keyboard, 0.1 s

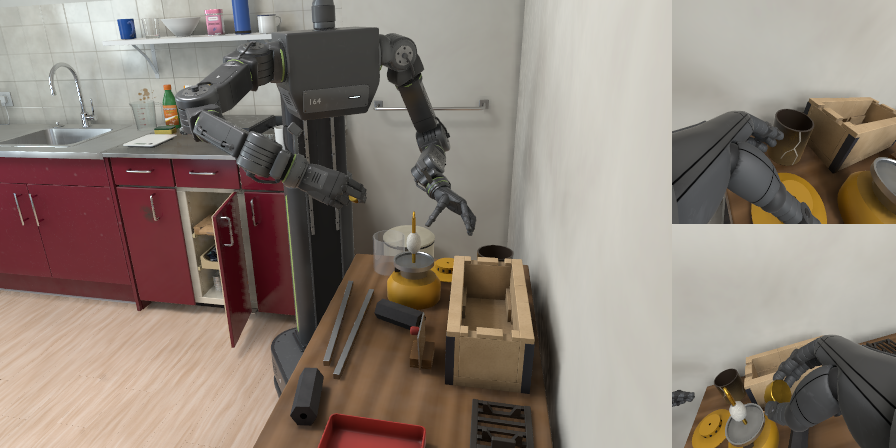R 18 343 1009, 56 62 56, 71 0 -71, 20, tips 13 24 104, 20 57 105, 6 58 105, -9 36 47, -18 35 43. L 252 511 1230, -34 58 -74, -91 1 42, 81, tips 13 11 103, 17 -89 104, 3 -89 105, -10 -90 102, -23 -88 86. Base. Camera 624, -2 37 93, 100 5 0

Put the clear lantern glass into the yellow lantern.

R> x15 L> a21 f4 w12 e4 x1
